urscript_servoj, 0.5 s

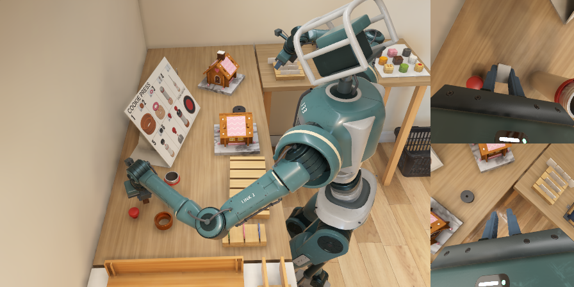R joints 81 92 -68 131 -111 87 42, 394 -420 237, 46 -26 -85, -12 -97 23, 20. L joints 47 45 -37 73 -113 80 -28, 578 348 47, 26 -23 -94, -63 -78 2, 24. Torso joints 431. Base. Camera -139 992 1092, 40 -64 -66, -86 -50 -4
servoj([1.4139, 1.6078, -1.1924, 2.2852, -1.9334, 1.5193, 0.7267]) # right
rq_move(209) # right
servoj([0.8178, 0.7834, -0.6434, 1.2696, -1.9787, 1.3987, -0.4826]) # left
rq_move(200) # left
set_torso([0.431])
set_base([0.000, 0.000, 0.0000])

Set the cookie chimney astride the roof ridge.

servoj([1.4148, 1.6076, -1.1914, 2.2842, -1.9319, 1.5203, 0.7254]) # right
servoj([0.9640, 0.7655, -0.6298, 1.5260, -1.9455, 1.6540, -0.2650]) # left
rq_move(203) # left
set_base([0.000, 0.000, -0.0002])
